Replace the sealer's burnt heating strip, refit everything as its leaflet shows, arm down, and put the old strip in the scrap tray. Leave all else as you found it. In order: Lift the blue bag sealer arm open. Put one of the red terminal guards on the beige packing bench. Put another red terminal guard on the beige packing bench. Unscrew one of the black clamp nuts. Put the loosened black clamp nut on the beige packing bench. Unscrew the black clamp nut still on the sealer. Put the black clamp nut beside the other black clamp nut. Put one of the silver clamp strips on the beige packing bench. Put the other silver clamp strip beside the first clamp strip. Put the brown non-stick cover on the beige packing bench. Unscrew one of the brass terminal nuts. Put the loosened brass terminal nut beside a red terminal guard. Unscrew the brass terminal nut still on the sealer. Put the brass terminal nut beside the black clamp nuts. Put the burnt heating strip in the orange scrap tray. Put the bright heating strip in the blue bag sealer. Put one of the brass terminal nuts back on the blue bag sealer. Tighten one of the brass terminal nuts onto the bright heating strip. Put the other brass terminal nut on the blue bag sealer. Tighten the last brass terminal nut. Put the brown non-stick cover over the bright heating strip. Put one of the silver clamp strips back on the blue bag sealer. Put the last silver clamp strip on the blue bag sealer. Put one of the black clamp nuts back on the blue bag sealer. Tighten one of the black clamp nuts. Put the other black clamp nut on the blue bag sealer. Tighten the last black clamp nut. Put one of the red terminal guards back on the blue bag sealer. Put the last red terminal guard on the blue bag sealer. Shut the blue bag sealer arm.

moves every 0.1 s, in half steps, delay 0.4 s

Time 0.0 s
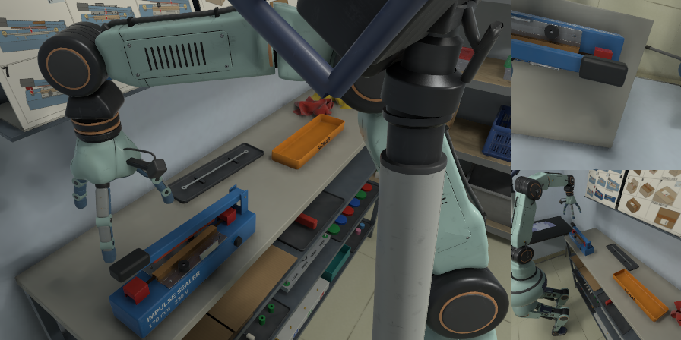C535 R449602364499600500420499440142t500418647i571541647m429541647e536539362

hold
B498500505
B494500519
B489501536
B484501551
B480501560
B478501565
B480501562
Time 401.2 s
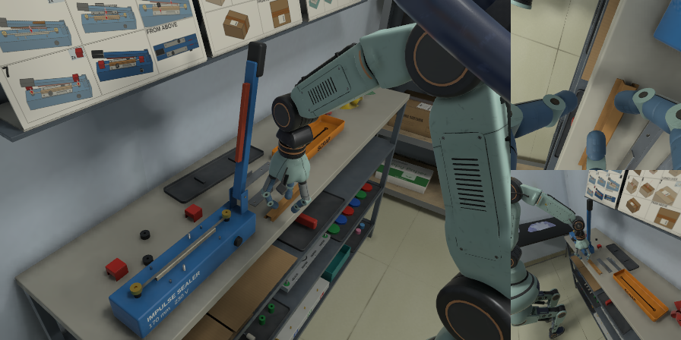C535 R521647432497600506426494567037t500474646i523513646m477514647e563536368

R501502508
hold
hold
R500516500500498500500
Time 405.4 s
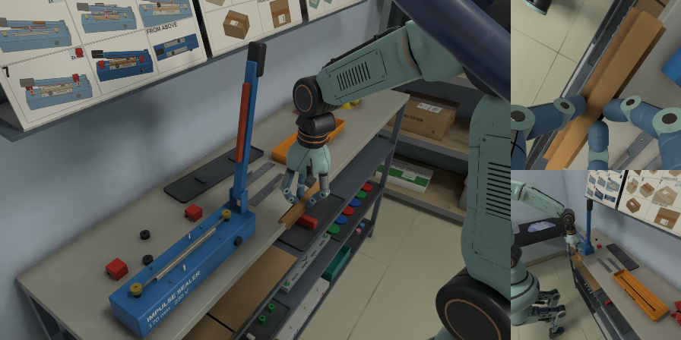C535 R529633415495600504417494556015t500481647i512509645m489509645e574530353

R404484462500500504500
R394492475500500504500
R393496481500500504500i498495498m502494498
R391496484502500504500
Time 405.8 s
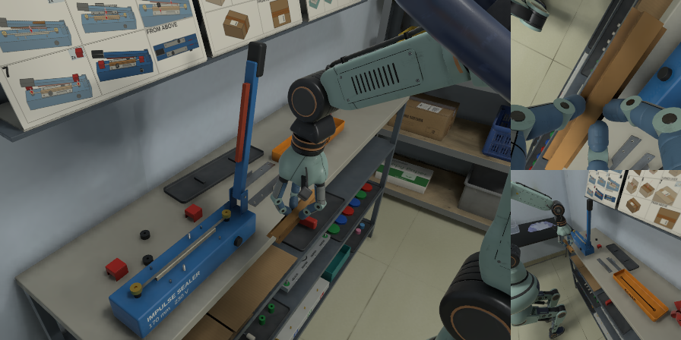C535 R520626397492600506418490556015t500481647i512509645m489509645e585528342

R391498484501500506500i497496498m503496498
R391504482
R397516483502500504500
R413542487502500504500
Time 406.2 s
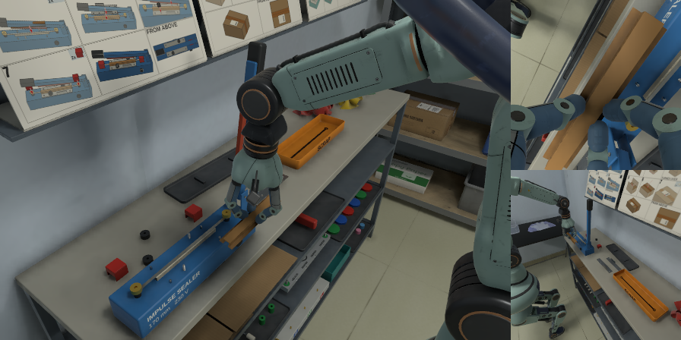C535 R498624392491599506418489556015t500481647i512509645m489508645e577529350

R433564491
R460566496500500504500
R482554498
R496530500
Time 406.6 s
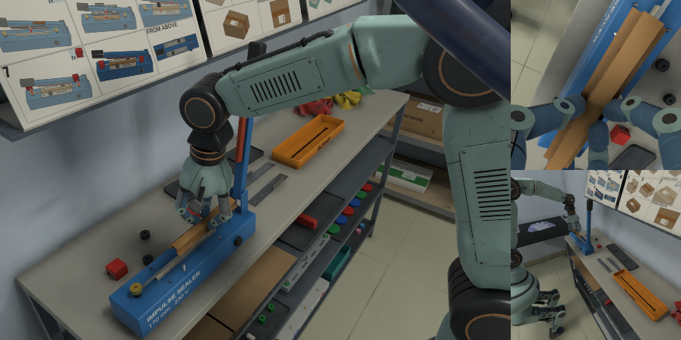C535 R476626388488599507418486556015t500481647i512509644m489509645e561534356

hold
hold
hold
R498508500498502496500
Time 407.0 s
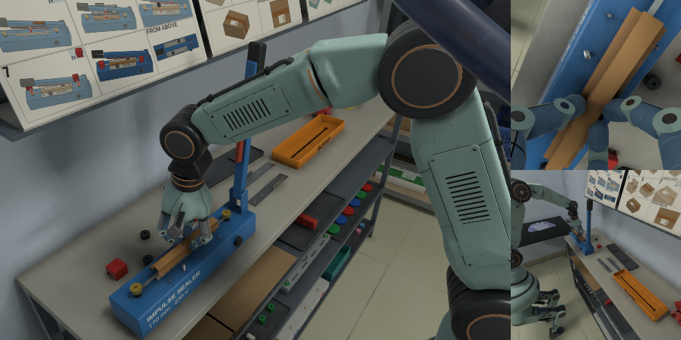C535 R468638387487599507419485556015t500481647i512509644m489509645e551539358

R498514502497504492500
R496516502497502492500
R496512502
R496508504498500498500
R495504506496500498500
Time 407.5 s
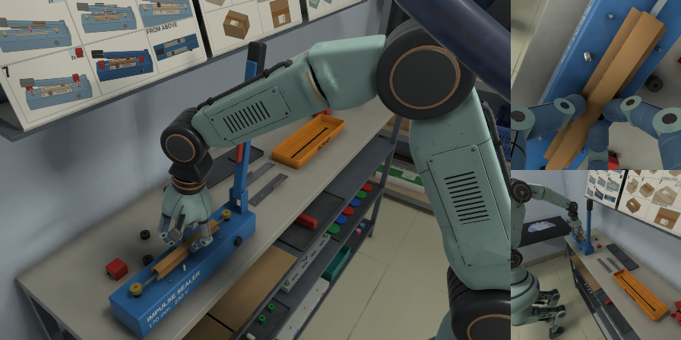C535 R468639387488599507419486557015t500481647i512509644m489509645e549539359

R494502503493500489500
R496502504488500483500
R496504504486500480500
R496506504488500481500
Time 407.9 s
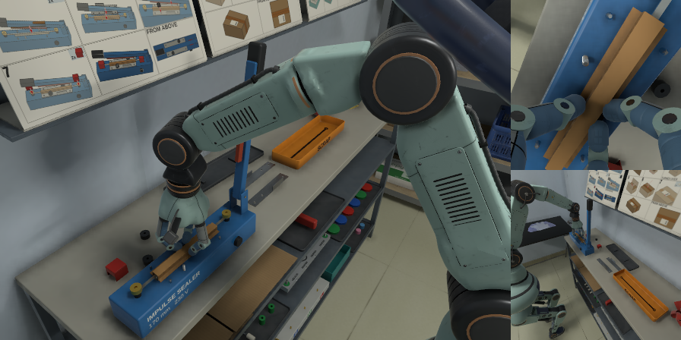C535 R467642388492600505419491558015t500481647i512509644m489509645e546542360

R498508502491500489500
R500510500496500496500
hold
hold
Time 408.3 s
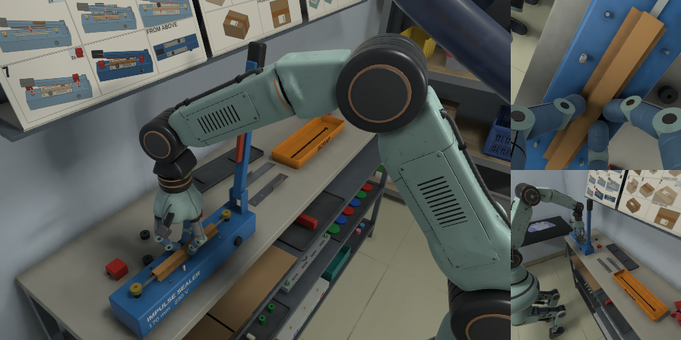C535 R467642388503600497418504558015t500481647i512509644m489509645e540546363

hold
R500502500t500504498i498498499m502498499
Rt500501500i499500500m501500500
Rt500498500i502501500m498501500
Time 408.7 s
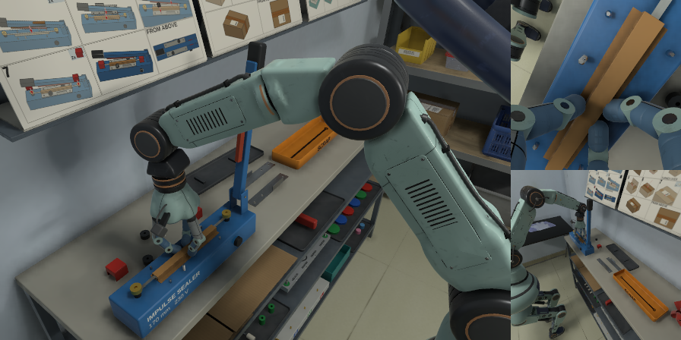C535 R467644388508599494419511558016t500481647i511509645m490510645e536549365

Rt500496500i504502500m496502500
Rt500495500i505502500m495502500
hold
Rt500498500m496501501
Rm496501501
R500492500m496501501
R500478500m496502501
R500474500i502500501m497501501
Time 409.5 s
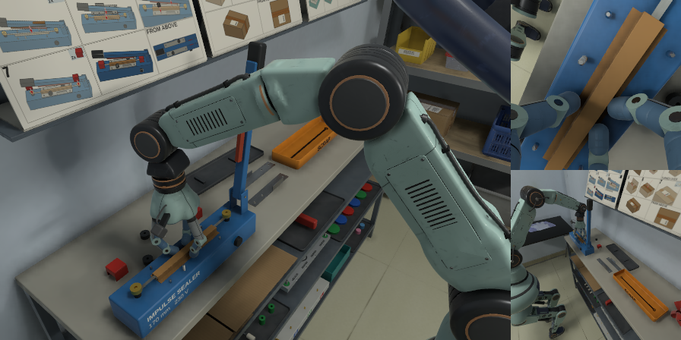C535 R467644388508599494419511558025t500476647i516511645m486511644e536549364

R500486500i503500501
Ri503500502m498500501
Ri503500501m498500501
hold
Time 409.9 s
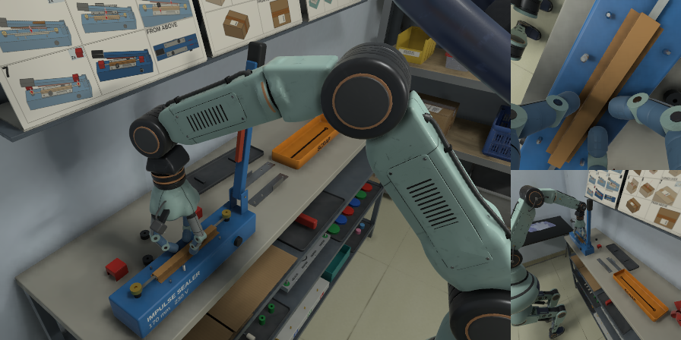C535 R467641388508599494419510558028t500476647i516512645m483512645e537549364

R512496505504500502500t500504499i497498499m503497499
R532490518513498505500t500514494i485491493m514491493
R559488528521500506500t500506498i494496498m506496498
R582490539524506503500t500514494i483490491m516490491
R596494546522514500500t500499501i501500501m499500501
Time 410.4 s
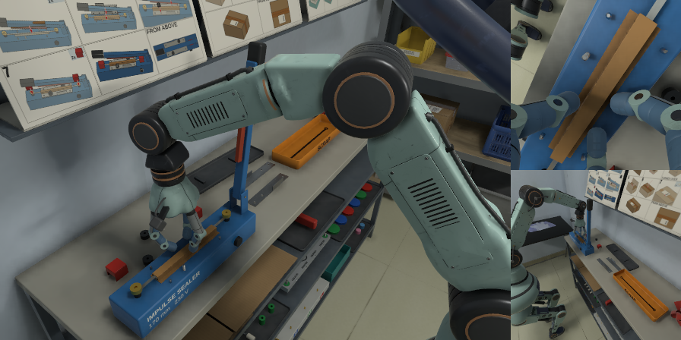C535 R467640388508599494419511558031t500476647i520512646m480512646e537548364

R598498547518520498500t500494503i508505504m492504504
R597502549519524496500m489507506
R595504550516524498500
R592506558516522504500
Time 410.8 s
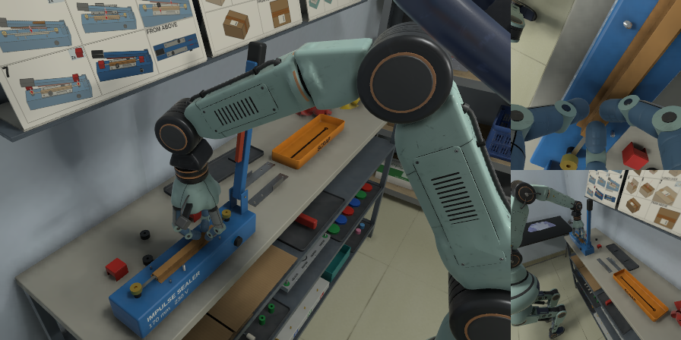C535 R478638395505600507420500559009t500486643i510505642m490506642e548541361

R583506569515516512500
R568510582512506521500
R542514593508492535500
R520514595506484541500
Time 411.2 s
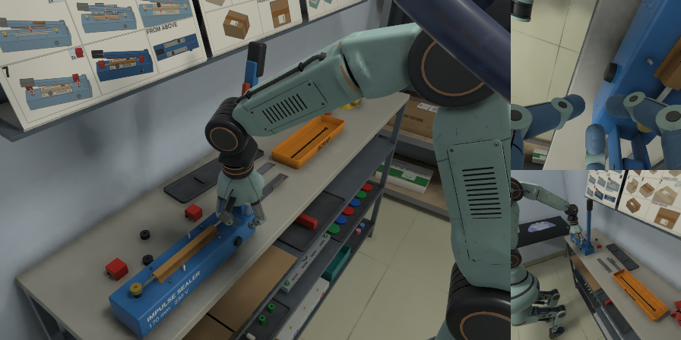C535 R500639406508598519430492571023t500480646i517510646m483509646e561534358

R503510587504480539500
R491510582504478535500
R485512589499480526500
R475514602493478511500
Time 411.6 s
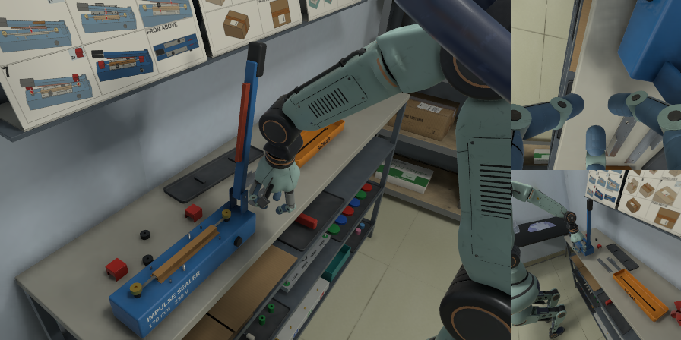C535 R514641423492596526436475573025t500480646i518510646m482510646e569532357

R462518607485480492500
R457522606479484470500
R459524600478488457500
R462522591482492458500
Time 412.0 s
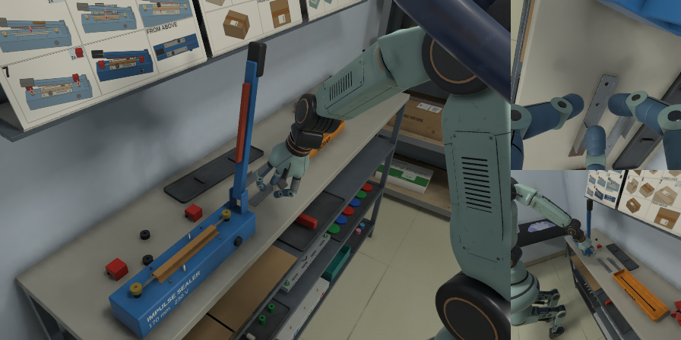C535 R512643441465591523434459563025t500480646i518510646m482510646e567535366

R465520579490496465500
R473518564497498475500
R479512544501500488500
R490506523
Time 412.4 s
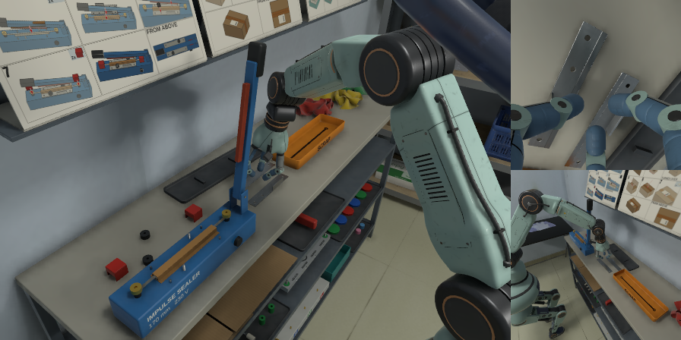C535 R504647464481598505421481558025t500480646i518510646m482510646e554552391

R497502506
hold
hold
R496516504500502500500
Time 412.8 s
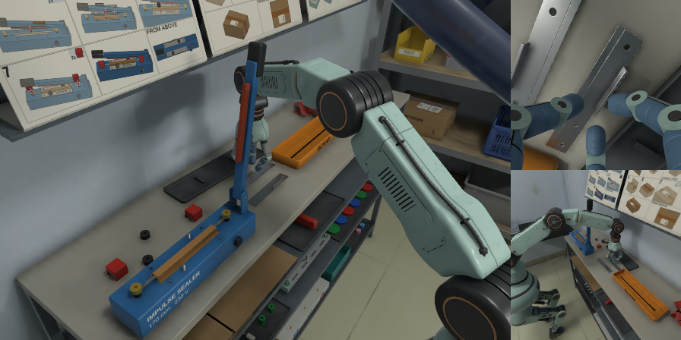C535 R499651477500600500418500557025t500480646i518510646m482510646e544573405

R491530505
R493536505
R498528502
R500516500
